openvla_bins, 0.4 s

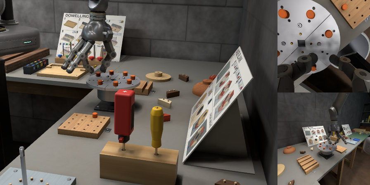R -158 -95 1226, -5 95 31, -85 12 -51, 25, tips 0 -26 175, 30 118 163, 0 23 178, -30 116 164. Camera 478, 3 -94 -33

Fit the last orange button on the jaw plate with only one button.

131 154 55 129 136 127 42 128 128 128 128 132 124 128 128 128 128 131 127
